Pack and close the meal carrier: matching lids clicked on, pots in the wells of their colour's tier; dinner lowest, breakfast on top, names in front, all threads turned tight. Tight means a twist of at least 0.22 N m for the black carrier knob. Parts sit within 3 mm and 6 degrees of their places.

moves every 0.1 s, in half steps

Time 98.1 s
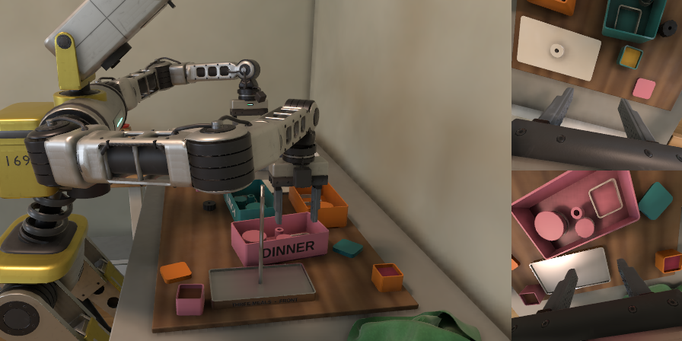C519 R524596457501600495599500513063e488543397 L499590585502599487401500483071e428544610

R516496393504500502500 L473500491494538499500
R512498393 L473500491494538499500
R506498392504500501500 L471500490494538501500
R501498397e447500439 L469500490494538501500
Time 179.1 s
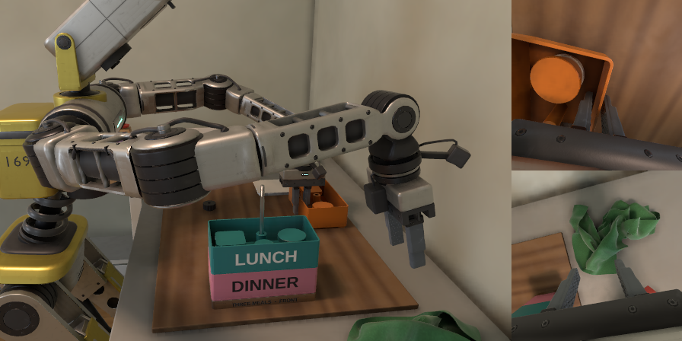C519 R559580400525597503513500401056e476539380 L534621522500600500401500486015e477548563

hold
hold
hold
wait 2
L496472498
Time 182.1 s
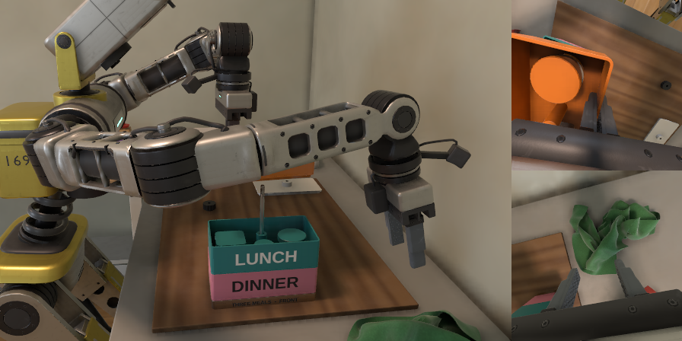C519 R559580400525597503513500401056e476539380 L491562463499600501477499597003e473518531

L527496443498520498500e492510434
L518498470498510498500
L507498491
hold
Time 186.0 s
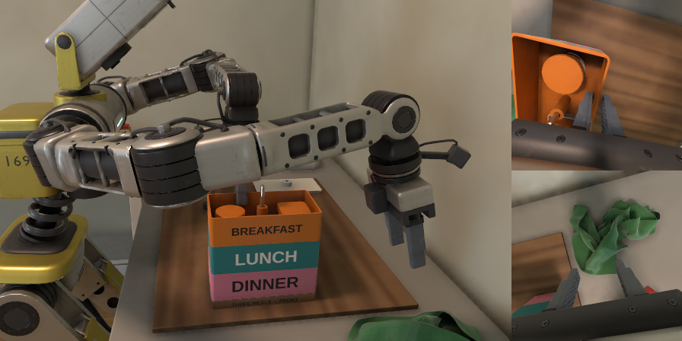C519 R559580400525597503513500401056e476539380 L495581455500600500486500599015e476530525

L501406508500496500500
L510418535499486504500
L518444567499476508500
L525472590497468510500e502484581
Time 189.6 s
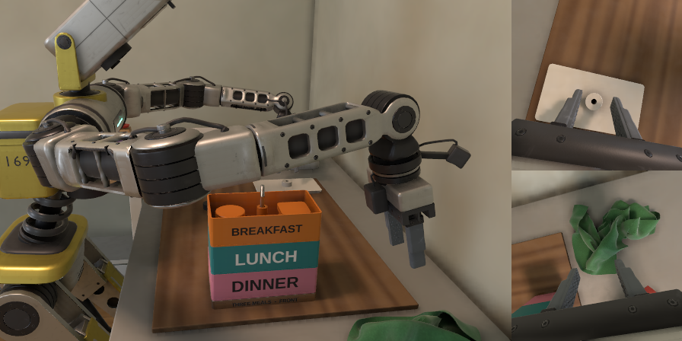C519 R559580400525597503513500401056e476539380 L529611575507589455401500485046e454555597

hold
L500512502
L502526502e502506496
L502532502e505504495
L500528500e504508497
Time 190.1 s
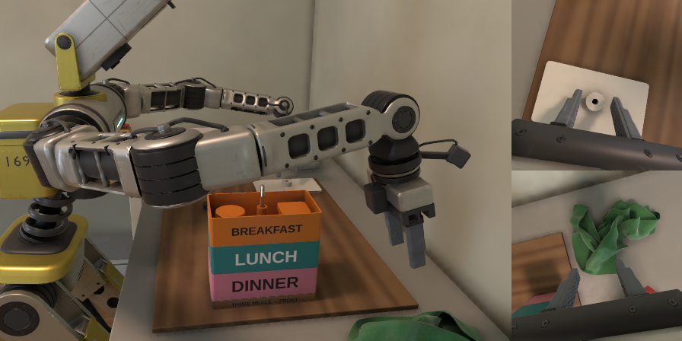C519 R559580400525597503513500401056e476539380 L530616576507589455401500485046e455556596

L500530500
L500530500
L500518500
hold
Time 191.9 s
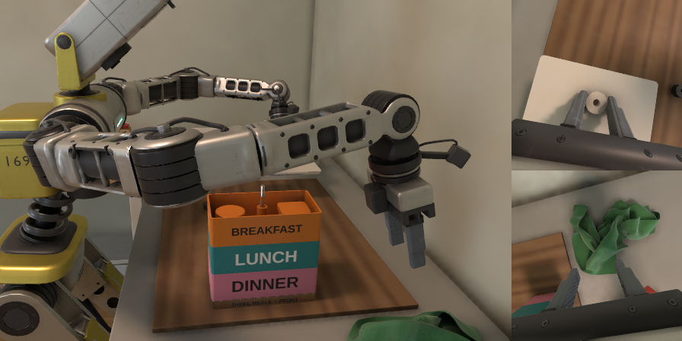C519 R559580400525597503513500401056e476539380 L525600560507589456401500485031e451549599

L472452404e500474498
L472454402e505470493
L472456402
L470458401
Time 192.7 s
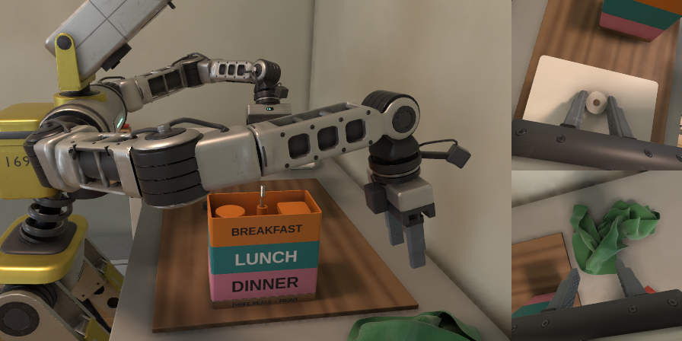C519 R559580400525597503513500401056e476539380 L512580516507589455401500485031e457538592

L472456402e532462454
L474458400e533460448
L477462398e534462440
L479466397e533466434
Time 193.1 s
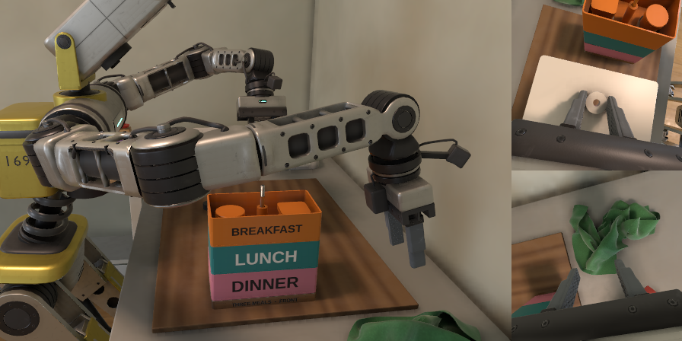C519 R559580400525597503513500401056e476539380 L507571494507589456401500485031e464530581

L483466397e531468427
L487470396e530472421
L489474394e527474415
L494480390e524480408
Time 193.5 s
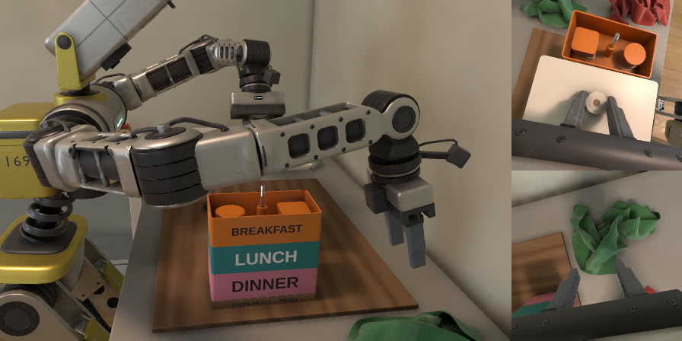C519 R559580400525597503513500401056e476539380 L505565471507589456401500485031e471523564

L498482391e521484402
L500486391e515490401
L501490395e509494400
L505494414e503500416
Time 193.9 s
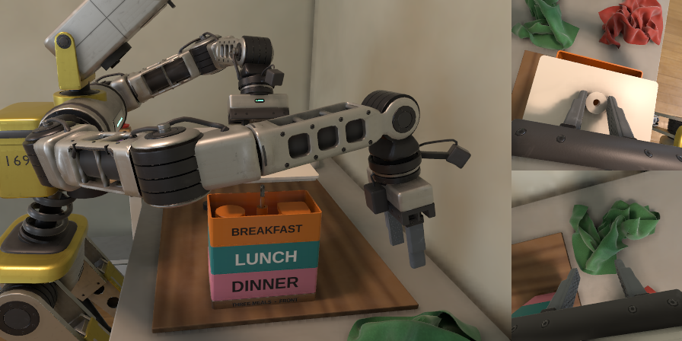C519 R559580400525597503513500401056e476539380 L505563448506589456401500485031e475521542

L506496438
L504498468
L501498490
hold
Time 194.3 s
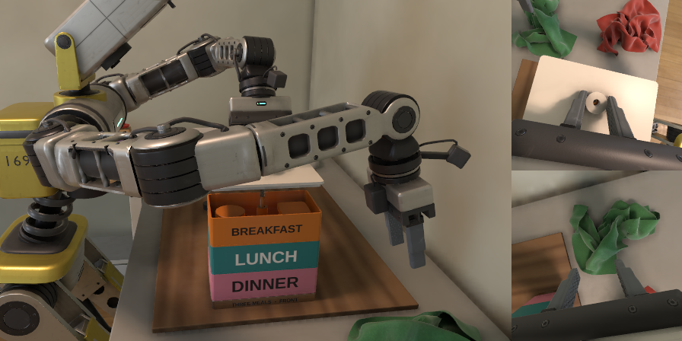C519 R559580400525597503513500401056e476539380 L505563442507589455401500485031e475521533

hold
L500504500
L500510500
L500518500498502500500
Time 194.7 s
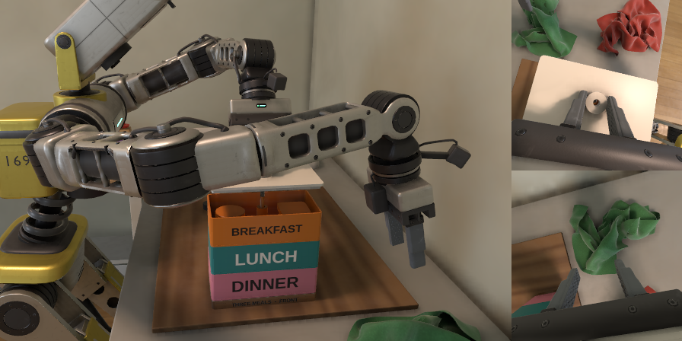C519 R559580400525597503513500401056e476539380 L505564442507589455401500485031e475522533

L502520500
L502520502
L500520500
L498520500
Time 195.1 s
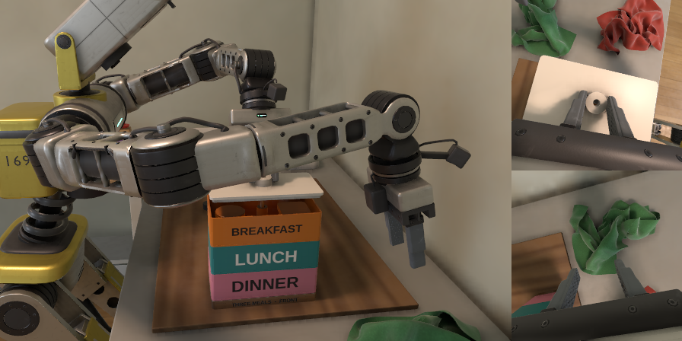C519 R559580400525597503513500401056e476539380 L506569442507589454401500486031e476524534

L500518500
L500510502
L500502500
hold
hold
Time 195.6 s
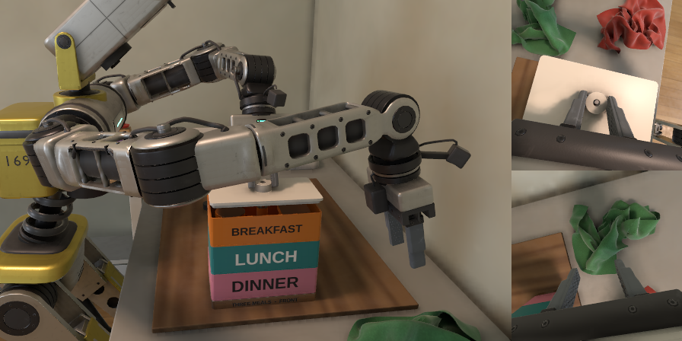C519 R559580400525597503513500401056e476539380 L506571442507589454401500486031e476525534

hold
hold
L500512500
L500524500
L500528502
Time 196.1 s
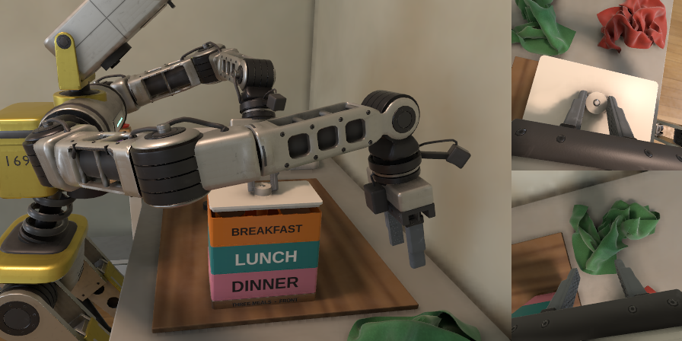C519 R559580400525597503513500401056e476539380 L506572442507589454401500486031e477526535

L500522502
L500514500
hold
hold
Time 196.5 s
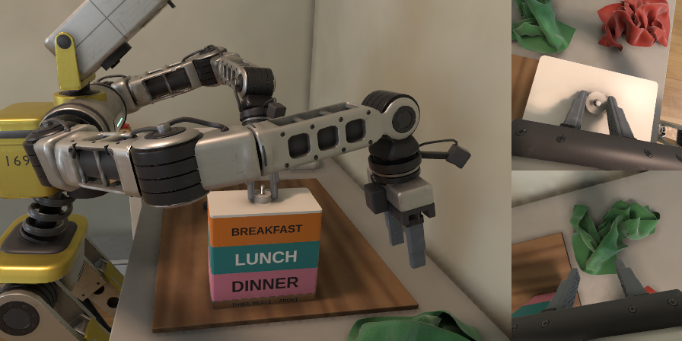C519 R559580400525597503513500401056e476539380 L506576442507589455401500486031e477527535

L500500500500500498511
hold
hold
hold
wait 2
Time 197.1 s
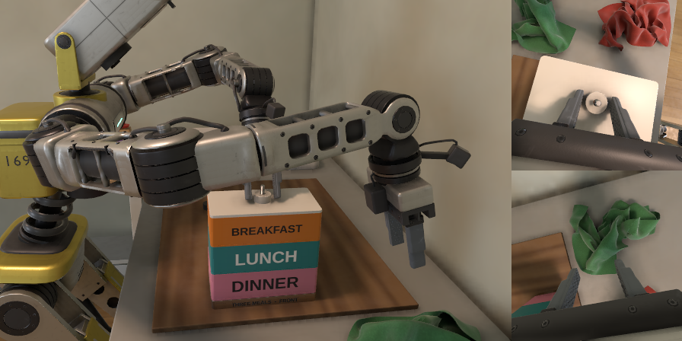C519 R559580400525597503513500401056e476539380 L506576442507589455401501486042e477527535

L499472506
R499498504 L500446518502500500500
R494486519500492502500 L500434548504498501500
R489474543500484502500 L500440579508500503500
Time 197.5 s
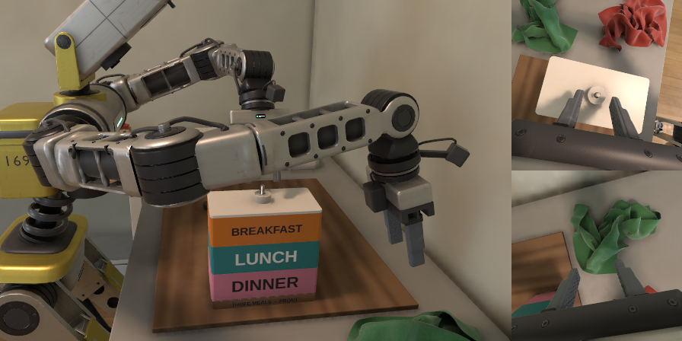C519 R558580401525597503514500401056e476539380 L505569445507589456401501486042e475523538

R483474572499474504500 L499458601510500503500
R478484592499468504496 L500478611512500502500
R473494599499464504500 L500492615512500502500e479488584
R473498599499464504500 L499498617512500502500e476492582
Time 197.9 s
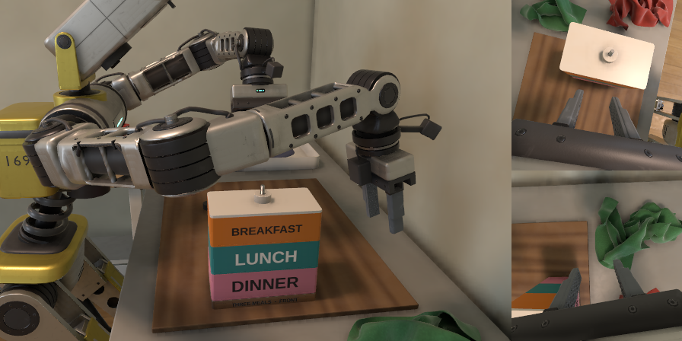C519 R554575419521597508537500407052e479537383 L505561470506593463401501486042e472519555

R473500599497464506500 L499500617512500503500e474498579
R471500599498464504500 L500500615512500503500
R469500599498464504500 L500500615512500502500
R466500596499464504500 L500500615512500502500
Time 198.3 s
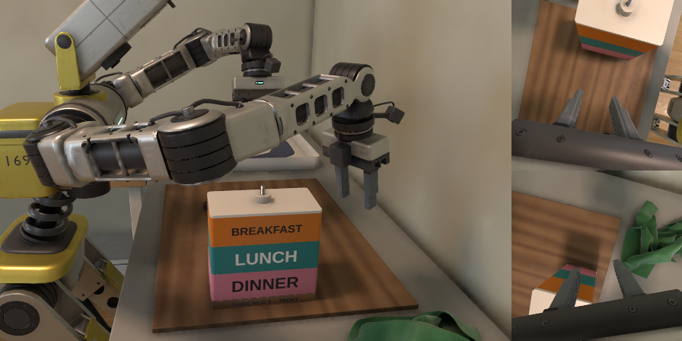C519 R547575440515598511560500420052e483536390 L505561494505595470401501485042e466519572

R464500594498462504500 L501500615512500502500
R460500590498462504500 L502500615512500502500
R456500589498464504500 L500498615512502502500e459508555
R455500587498464504500 L499498617512500503500e457506549
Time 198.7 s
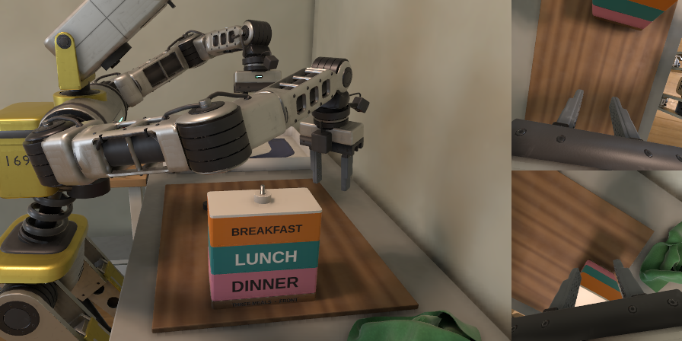C519 R539575460510599513580500440052e488535399 L505561519504598478401501486042e457522585

R451500584498464504500 L499498617512500503500e458508545
R447500582496464501500 L500498615512500502500
R444500580496464501500 L500498615512500502500
R442498577496464501500 L500498615512500502500
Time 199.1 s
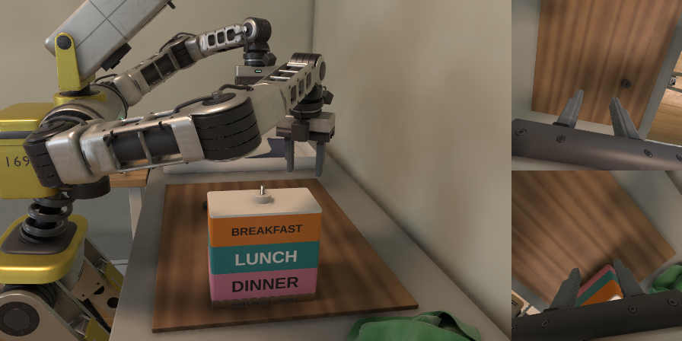C519 R527575478505599511593500463052e491534409 L504560544502599486401500486042e448525595

R438500575498464502500e510486550 L500498615512500502500
R436500575498464502500 L500498615512500502500
R432500572496464501500 L500498615512500502500
R432500572496464501500 L500500611512500502500e474504517
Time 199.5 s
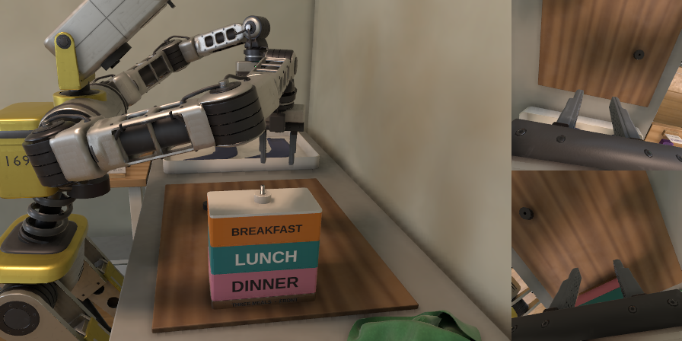C519 R513575494501600509599500489052e493531420 L504560569501600494401500486042e441528601

R432500572496464499500 L501500591510500501500
R430500572496464499500 L500498566508500501500
R431500570496464499500 L499500536
R433500570496464499500 L500500512
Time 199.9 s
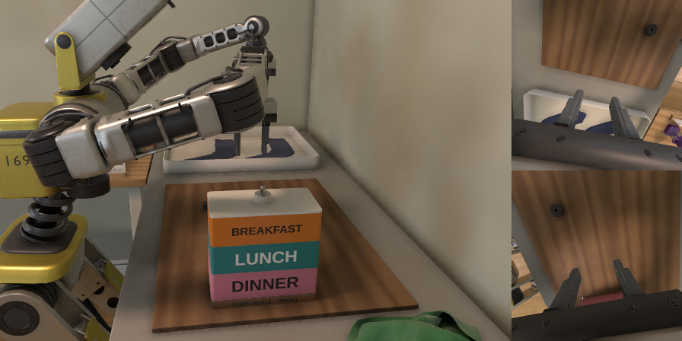C519 R500575507499600506599500513052e493530435 L504560584500600499401500486042e438528603

R433498570496462499500
R432500572496464499500
R432508572496464499500
R435522570498464498500
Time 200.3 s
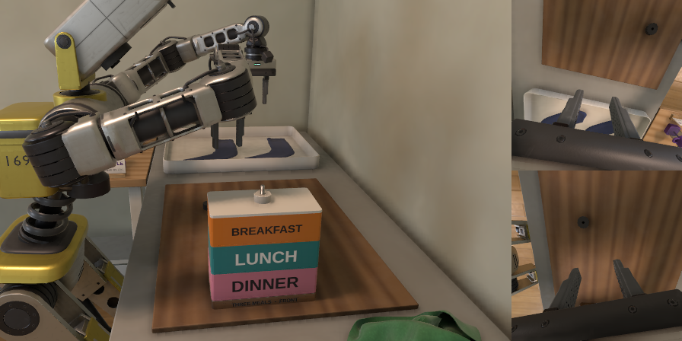C519 R484576524499600502590501543052e489529452 L504560584500600499401500486042e438528603

R442546563498468498500
R451568552498474498500
R467588536498482500500
R481600520500490500500
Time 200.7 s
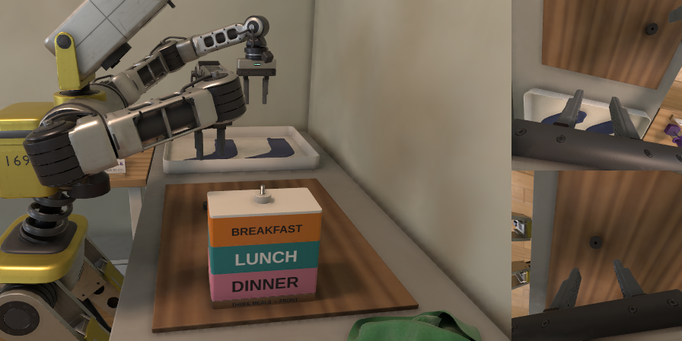C519 R473587535500600500581500559052e485535464 L504560584500600500401500486042e438528603

R493604507
R498600502
R500584500
R500562500
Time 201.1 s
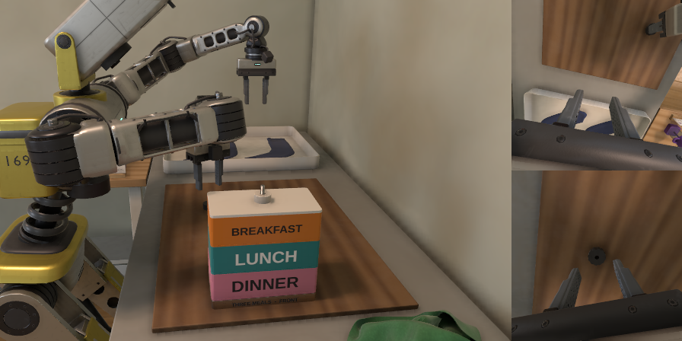C519 R472610536500600500579500561052e486546466 L504560584500600500401500486042e438528603

R500532500
R500510500
hold
hold
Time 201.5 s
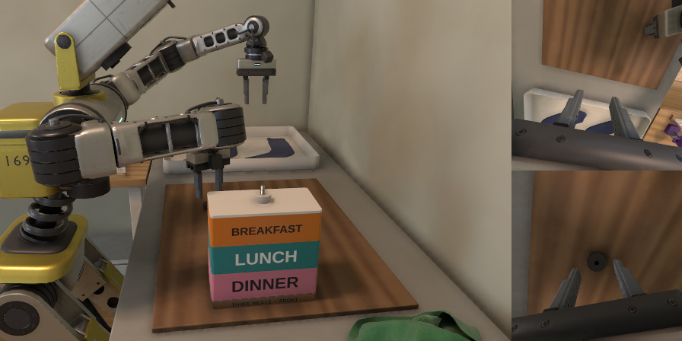C519 R472614537500600500579500561052e486548466 L504560584500600499401500486042e438528603

R500514500
R500526500
R500532500
R502530500
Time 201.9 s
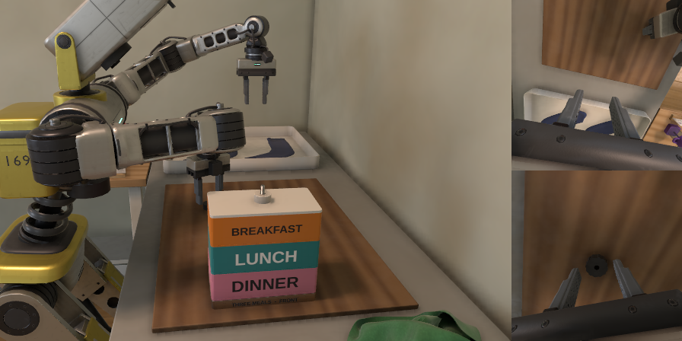C519 R472620537500600500579500561052e486550467 L504560584500600499401500486042e438528603

R500530498
R500528500
R500518500
hold
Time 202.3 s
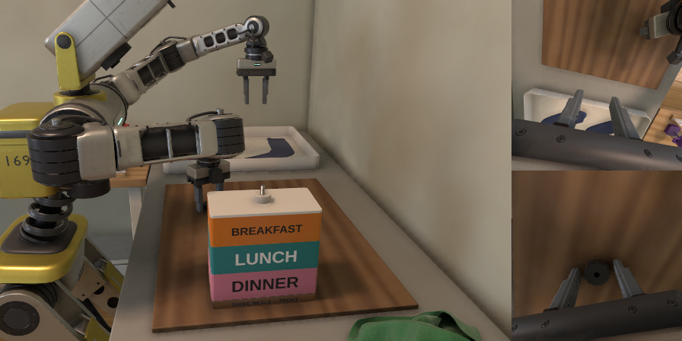C519 R472624536500600500579500561052e486553467 L504560584500600499401500486042e438528603

hold
R500500500500500500460
R500500500500500500460
R500500500500500500460
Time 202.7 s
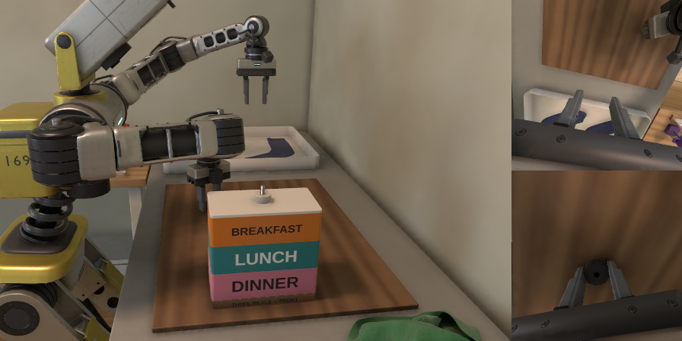C519 R472624536500600500579500561034e486553467 L504560584500600499401500486042e438528603

R500500500500500500490
R500500500500500500490
R500500500500500500490
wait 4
R500474500
R500446498500498500500
R506424485500494500500 L500500500
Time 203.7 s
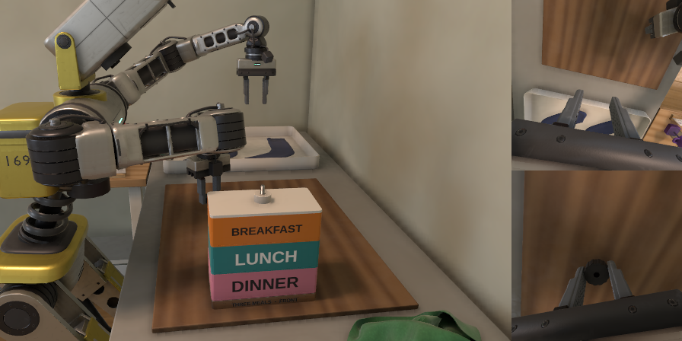C519 R472617536500600500579500562034e486550466 L504560584500600499401500486042e438528603

R512418467500486500500
R521428442500476500500
R526446423498470500500
R529456413498466500500
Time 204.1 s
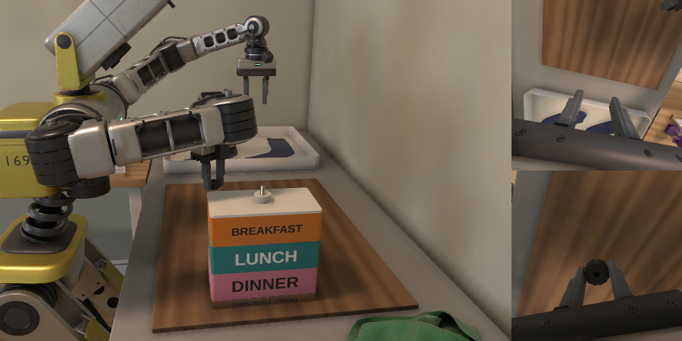C519 R476604525500600500569499573034e491542454 L504560584500600499401500486042e438528603

R529460411500464502500
R531460411500464502500
R531460411498464500500
R531458413498464500500
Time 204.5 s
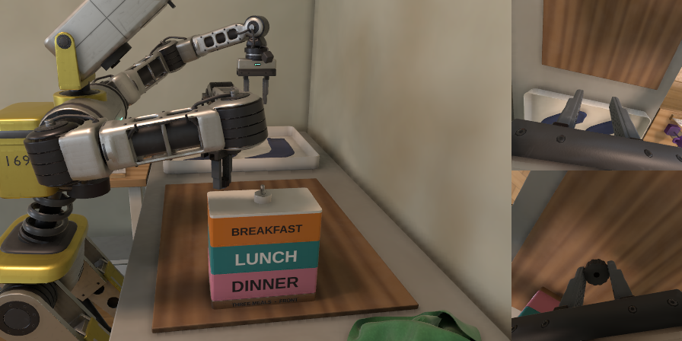C519 R484594504500600500544499590034e495538434 L504560584500600499401500486042e438528603

R531458413500464500500
R531460411498466502500
R531460411498466500500
R531460413498464500500e479486415
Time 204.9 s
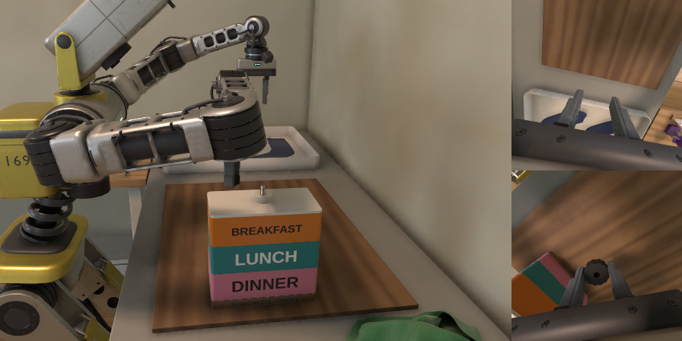C519 R490586487500600500522500597034e493536415 L504560584500600499401500486042e438528603

R529458413500464500500
R529458413500464502500
R531458411498464500500
R531460411498464500500
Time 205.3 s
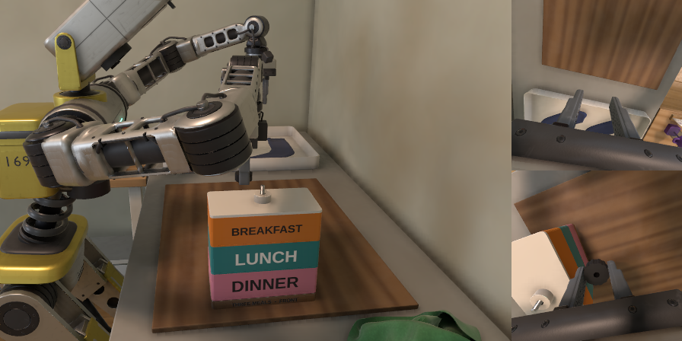C519 R497576466500600500492500600034e487535398 L504560584500600499401500486042e438528603

R531460413498464500500
R531460415500466500500e461490443
R528462419500468500500e458482448
R523468432498472500500e463478461
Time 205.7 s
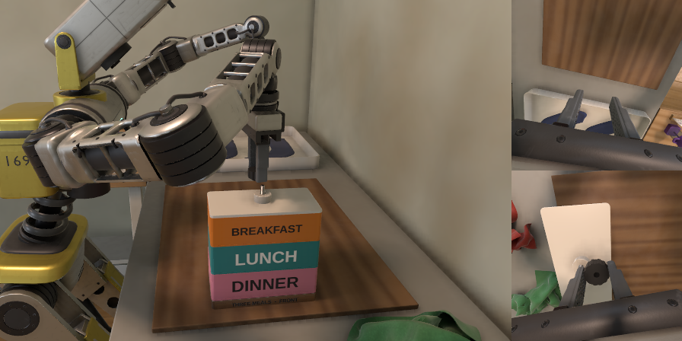C519 R504568448500600501469499595034e479534385 L504560584500600499401500486042e438528603

R516478450498478500500e471480474
R509488473
R503496492500496500500
hold
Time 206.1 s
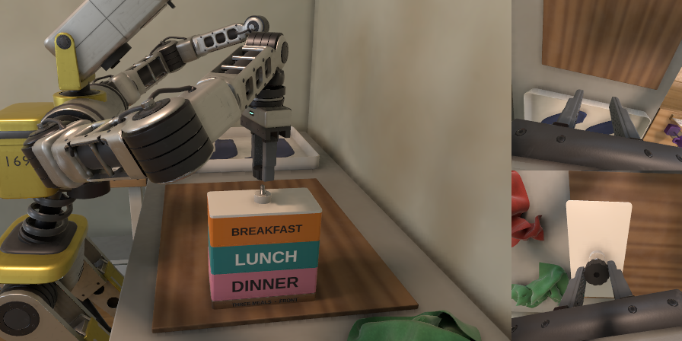C519 R505566443500600500461500592034e475531381 L504560584500600499401500486042e438528603

hold
R502508500
R502516500
R500518500
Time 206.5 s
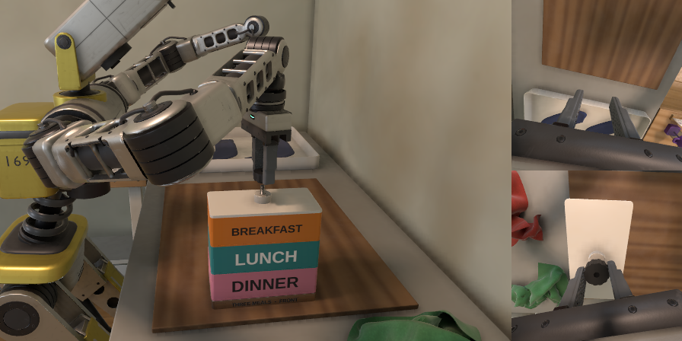C519 R506568443500600500461500592034e475532381 L504560584500600499401500486042e438528603

R500516500
R500514500
R500510500
R500506500
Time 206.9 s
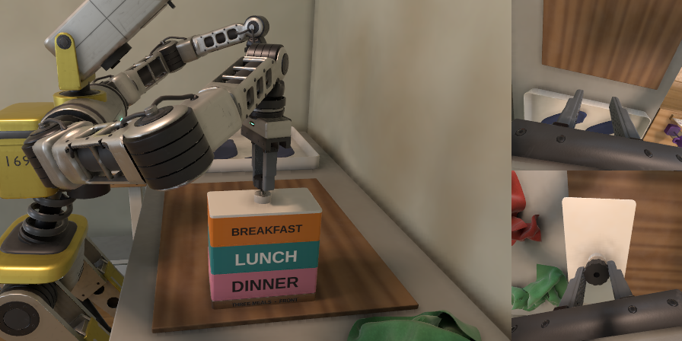C519 R506570443500600500461500592034e475533380 L504560584500600499401500486042e438528603

hold
hold
hold
R500504502
R500510500
